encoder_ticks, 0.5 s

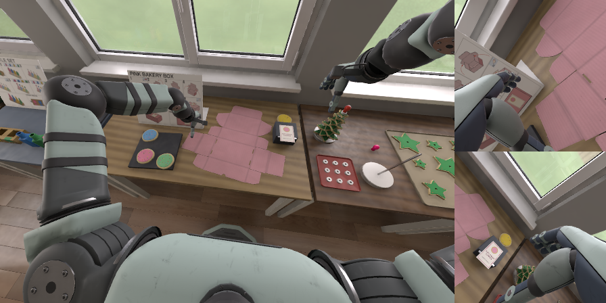R joints 152 41 54 104 67 -13 -29, 514 -229 452, 0 0 -100, 100 0 0, 81, tips 13 -10 103, 18 89 104, 3 90 105, -11 90 102. L joints 113 29 42 88 41 6 -31, 588 221 166, -14 6 -99, -99 0 14, 81, tips 12 31 89, 18 -110 90, 3 -110 91, -11 -111 88. Torso joints 758. Base. Head 7 58. Camera 124 8 736, 52 7 -85, 12 -99 0
3779,2509,2660,3236,2807,1895,1713,81,13,-10,103,18,89,104,3,90,105,-11,90,102,3331,2373,2527,3054,2517,2116,1691,81,12,31,89,18,-110,90,3,-110,91,-11,-111,88,758,0,0,2048,2129,2708

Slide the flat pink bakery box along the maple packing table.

3779,2510,2660,3237,2807,1896,1714,81,13,-10,103,18,89,104,3,90,105,-11,90,102,3238,2345,2510,2999,2470,2153,1672,81,13,31,89,18,-110,90,3,-111,90,-11,-111,88,758,0,0,2048,2129,2708
